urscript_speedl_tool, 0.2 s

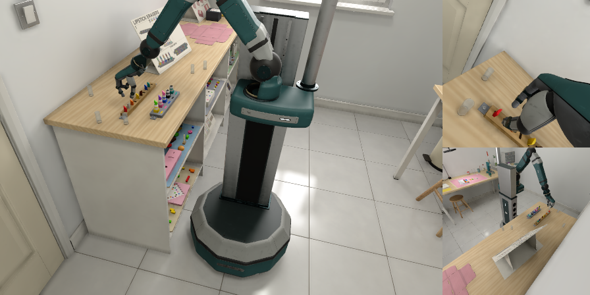R -357 628 1129, 0 100 -1, -98 0 22, 12, tips 15 28 125, 15 66 126, 6 44 74. Base. Camera 1526, 4 62 79, 100 -6 0

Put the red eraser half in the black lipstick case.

speedl(in_tool([0.017, 0.061, 0.091, 0.00, 0.03, 0.00]), a=5)
rq_move(224)
set_thumb([0.000, 0.000, 0.000])
set_index([0.000, 0.000, 0.000])
set_middle([0.000, 0.000, 0.000])
set_base([0.000, 0.000, 0.00])
